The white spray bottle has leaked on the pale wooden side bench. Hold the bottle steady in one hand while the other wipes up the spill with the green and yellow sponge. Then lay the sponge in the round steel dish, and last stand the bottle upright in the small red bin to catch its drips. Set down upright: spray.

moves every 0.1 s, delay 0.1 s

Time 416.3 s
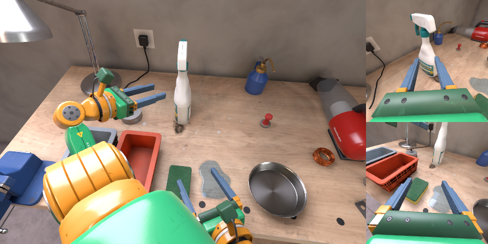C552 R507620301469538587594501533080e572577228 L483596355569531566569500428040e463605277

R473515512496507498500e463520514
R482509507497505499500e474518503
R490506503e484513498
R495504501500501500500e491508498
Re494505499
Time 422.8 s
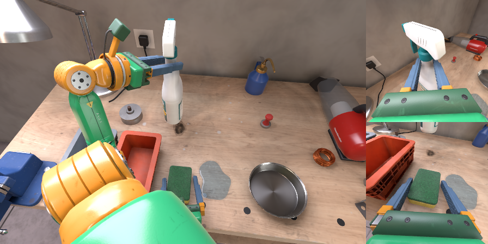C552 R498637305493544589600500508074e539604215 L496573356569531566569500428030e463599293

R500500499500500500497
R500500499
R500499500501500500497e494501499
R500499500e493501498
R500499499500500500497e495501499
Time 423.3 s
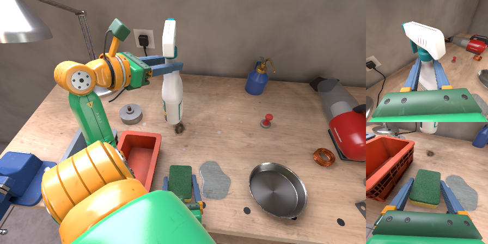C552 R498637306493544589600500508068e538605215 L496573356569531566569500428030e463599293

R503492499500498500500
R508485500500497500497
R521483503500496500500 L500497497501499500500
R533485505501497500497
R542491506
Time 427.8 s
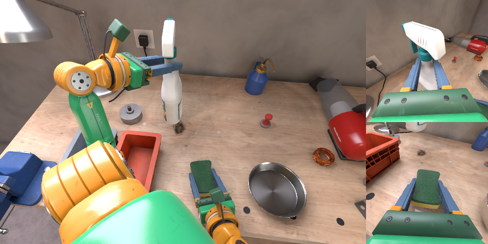C552 R514638311482544588598500520054e553601216 L496573356568531566570500428030e462600294

R510500521500503500500
R516500518500505500500
R522500513500507500500
R525500507500508500500
R525500500500508500500
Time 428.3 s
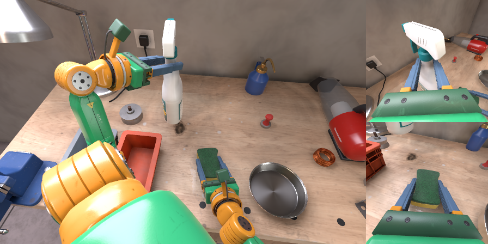C552 R521638321488544589599500513054e551598223 L496573356568531566570500428030e463600293

R523500493500508499500
R519500485500507499500
R514501479500506500500
R509500475501504500500
R504500473
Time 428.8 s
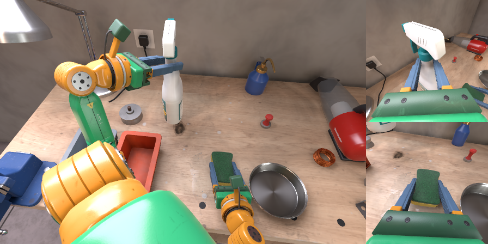C552 R531638316499544590600500501054e553600217 L496573356568531566570500428030e463600293

R502501472
R501501473500499500500
R498501476500497500500e506502481
R494501479500495500500e505501485
R485501483500493500500e503500491
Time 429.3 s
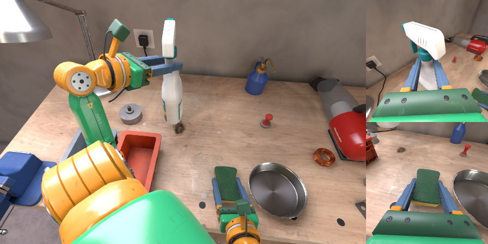C552 R531638303497544590600500504054e557602206 L496573356568531566570500428030e463600293

R477500487500492500500e500500497
R473500493500492500500
R472500500500492500500
R473500507500493500500 L499498498
R477500513500494500500
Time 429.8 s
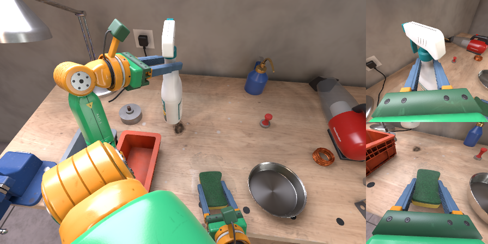C552 R519638302485544589599500517054e556602206 L496573356568531566570500428030e462600294

R483500518499495500500
R489499519
R494493512
R500484502
R511474496501503501497
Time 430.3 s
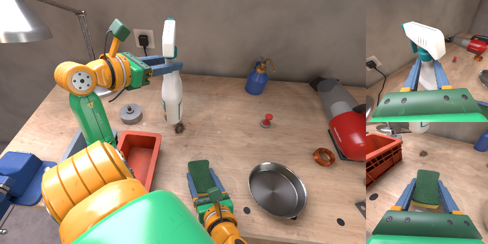C552 R513636309480545587598500522054e554600216 L496573356568531566570500428030e463600293

R524470493501506501496
R536472492501509500500
R544476492501512500500
R549481492501514500500 L499498498
R551485491501514500500
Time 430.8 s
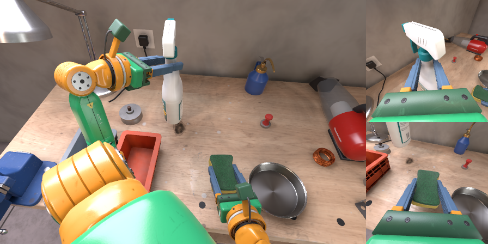C552 R529622307493544589600500507052e563596213 L496573356568531566570500428030e462600293

R551491490501514500500
R552496489501515499500
R550500490500514499500e504500486
R545503491500513500500e502500488
R532503492501510500500
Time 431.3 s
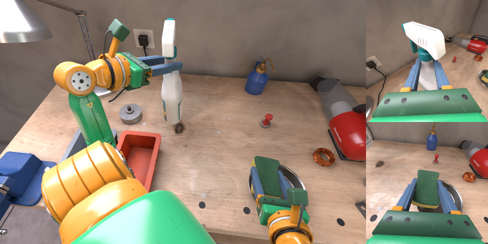C552 R558620302517545588598501481051e570593203 L496573356568531566570500428030e462600293

R520502494501506499500
R511501496500504499500
R506500497
hold
hold
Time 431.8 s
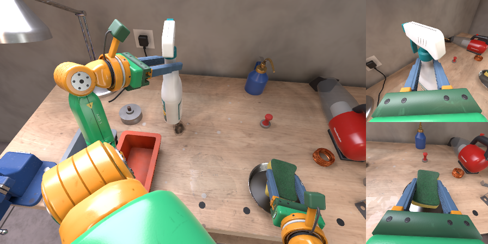C552 R564621301522544587597500475051e570593202 L496573356568531566570500428030e462600293

hold
hold
hold
hold
R500499497
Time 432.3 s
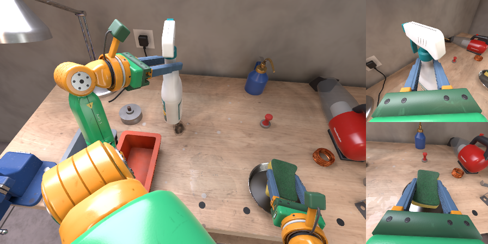C552 R564621301523544587597500475051e570593202 L496573356568531566570500428030e462600293

hold
hold
hold
R500507497
R501515497
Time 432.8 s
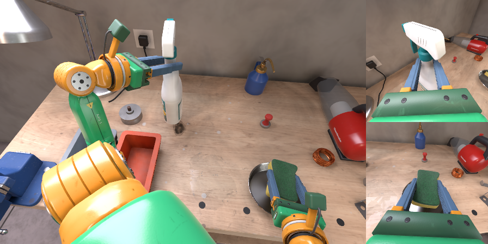C552 R564622301523544587597500475051e570594201 L496573356568531566570500428030e462600293

R501522497
R501525497
R500521497
R500514498
R500507498
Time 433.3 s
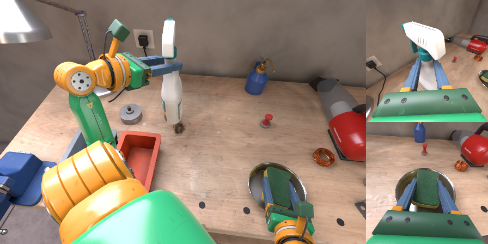C552 R565632301523544587597500475051e566597200 L496573356568531566570500428030e462600293

hold
hold
R500500498
R500500498501500500529 L499497496
L495498491501501500500e493501495
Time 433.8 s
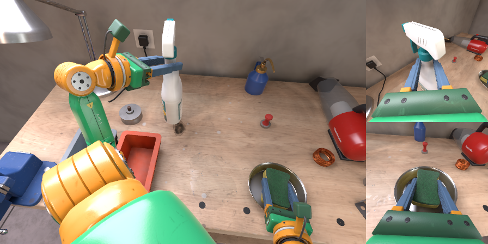C552 R565634301523544587597500475052e566597200 L496573356568531566570500428030e462600293

R500498497 L490498485e485501489
R498491495 L484498476501502500500e479501482
R498483493500500500500 L479498469e476500475
R497471491 L475498464500503500500e476499471
R497461489 L473498461500504501500e477497468
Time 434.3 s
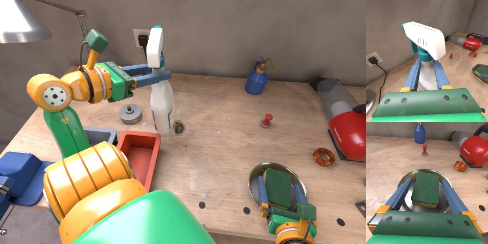C552 R564629299523544587597500475080e567596199 L488573345570530565568500427031e454600285

R497457492 L473499460501503501500e480495464
R498458497 L473499461501503501500e481493459
R499467499 L475499464500504501500e483489459
R499478499 L479498469500503500500e488488463
R499488499 L485498477501502500500e493491473
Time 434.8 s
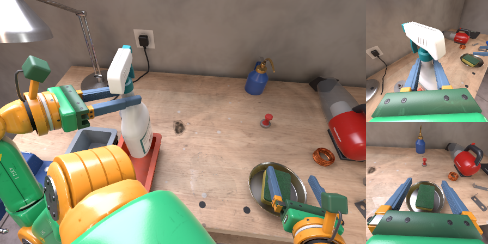C552 R563609297523544587597500475080e574590201 L474573326574531560563500423030e444597265

R500496499 L491498485e496493483
L495499491e497495490
Le498496493
L499498497
hold
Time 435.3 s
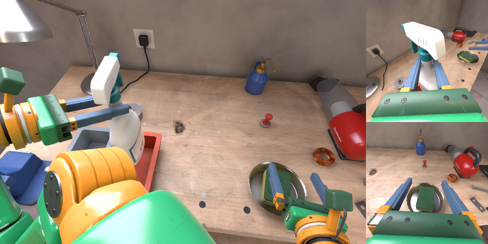C552 R563607298523544587597500475080e575589202 L470573321574530560563501422030e442593255

hold
hold
hold
hold
R501500499 L501499499
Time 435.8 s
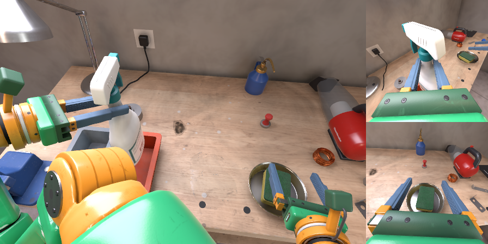C552 R563607298523544587597500475080e575589202 L470573321574530560563501422030e442593255

hold
hold
hold
R500499498 L500505497500501500500
L501514496499502500500
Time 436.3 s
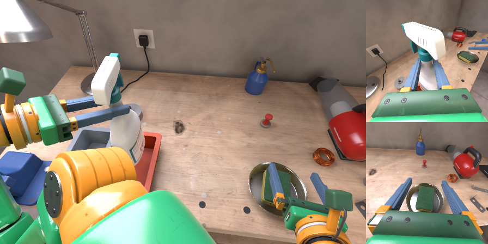C552 R564607298523544587597500475080e575589202 L470573321574530560562501422030e442593255

L501523496e514508492
L500528497e515505485
L499530497e516505486
L499528497e515506492
L499522497499500500500e511505496
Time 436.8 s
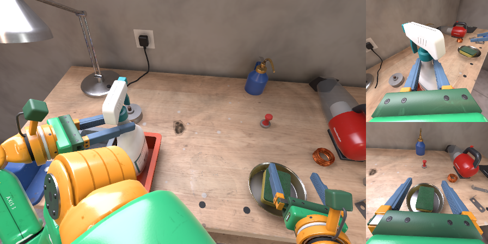C552 R564607298523544587597500475080e575589202 L470588321575530559562501421030e450597251

L499514498
L499506498
hold
hold
hold
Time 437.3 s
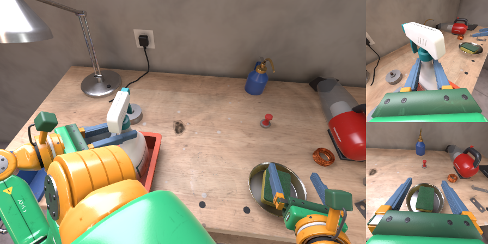C552 R563607298523544587597500475080e575589202 L470594321575531558561500421030e454599250

L500500498500500500510
hold
hold
hold
L499500498
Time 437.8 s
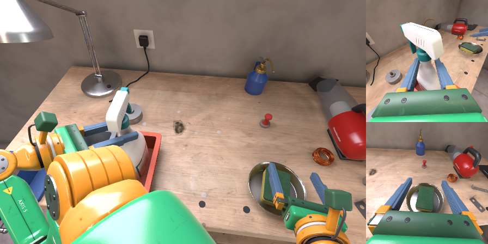C551 R563607298523544587597500475080e575589202 L470594321575531558561500421040e454599250

L493500494
L485500487e493491489
L474500478e488485483
L465500471e485480481
L462500469e484478483
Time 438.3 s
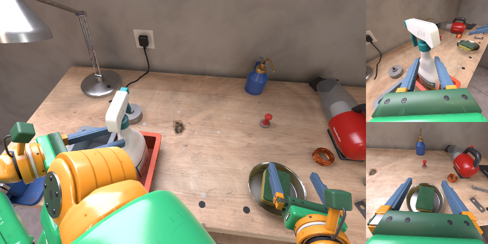C551 R563607298523544587597500475080e575589202 L461594314575531559562500421040e451595246

L464500471
L472500478
L482500485
L492500492
hold
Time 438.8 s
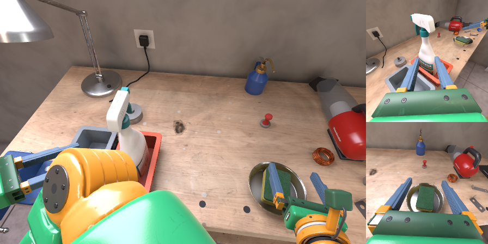C551 R563607298523544587597500475080e575589202 L446594302575531559562500421040e445587241

hold
hold
hold
L500501500
L500501501
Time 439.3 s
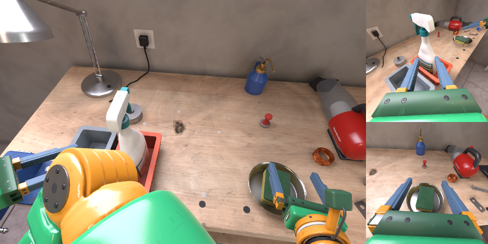C551 R563607298523544587597500475080e575589202 L446594302575531558562499421040e444586241

hold
hold
L501500499
hold
hold
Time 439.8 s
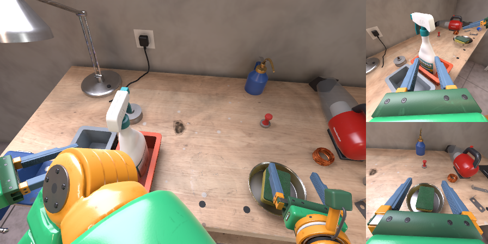C551 R563607298523544587597500475080e575589202 L446595302575531558562499421040e444587241

hold
hold
hold
hold
hold
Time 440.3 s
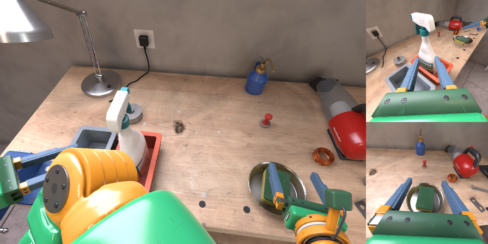C551 R563607298523544587597500475080e575589202 L446595302575531558562499421040e444587241

hold
hold
hold
hold
hold
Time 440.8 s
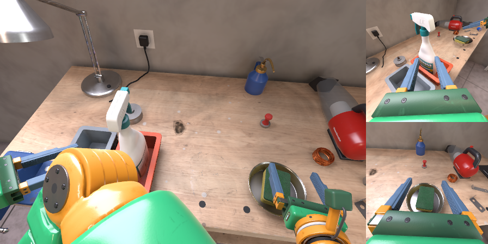C551 R563607298523544587597500475080e575589202 L446595302575531558562499421040e444587241

hold
hold
hold
hold
hold
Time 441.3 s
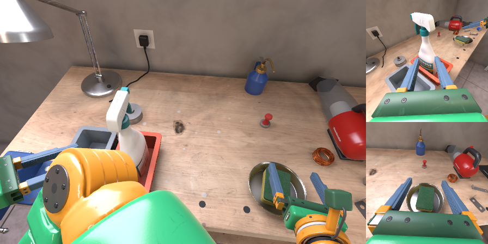C551 R563607298523544587597500475080e575589202 L446595302575531558562499421040e444587241

done
